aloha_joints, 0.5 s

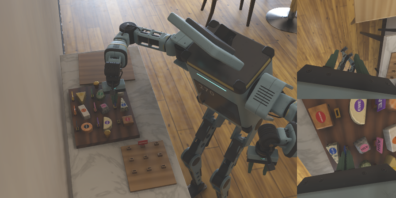R joints 102 79 -80 118 -94 89 -21, 407 -405 78, 0 -1 -100, 86 -51 0, 3. L joints -27 92 67 132 102 -101 -98, 328 392 182, 0 0 -100, 59 -81 0, 48. Torso joints 427. Base. Camera 1306 750 1441, -52 -52 -68, -72 70 1
[-0.464, 1.606, 1.170, 2.310, 1.776, -1.763, -1.718, 0.44, 1.777, 1.381, -1.402, 2.061, -1.634, 1.552, -0.363, 0.03, 0.427, 0.000, 0.000, 0.000]

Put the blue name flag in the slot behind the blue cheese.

[-0.464, 1.606, 1.170, 2.309, 1.776, -1.762, -1.719, 0.44, 1.745, 1.376, -1.415, 2.056, -1.662, 1.514, -0.362, 0.00, 0.427, 0.000, 0.000, 0.000]
